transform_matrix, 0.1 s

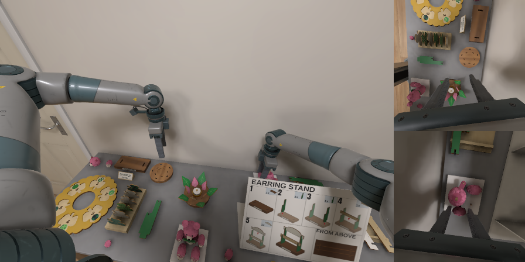R 743 -79 67, 0 0 -100, -97 -24 0, 49. L 536 380 266, 0 0 -100, 89 46 0, 63. Base. Camera 137 37 747, 74 32 -60, 39 -92 0
right matrix: 0.238 -0.971 0.002 0.743 -0.971 -0.238 0.004 -0.079 -0.003 -0.003 -1.000 0.067; gripper: 0.049
left matrix: -0.457 0.889 0.001 0.536 0.889 0.457 0.001 0.380 0.000 0.001 -1.000 0.266; gripper: 0.063
base: 0.000 0.000 0.000

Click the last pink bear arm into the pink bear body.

right matrix: 0.238 -0.971 0.000 0.742 -0.971 -0.238 0.002 -0.079 -0.002 0.000 -1.000 0.072
left matrix: -0.457 0.890 0.001 0.537 0.890 0.457 0.001 0.380 0.001 0.001 -1.000 0.266
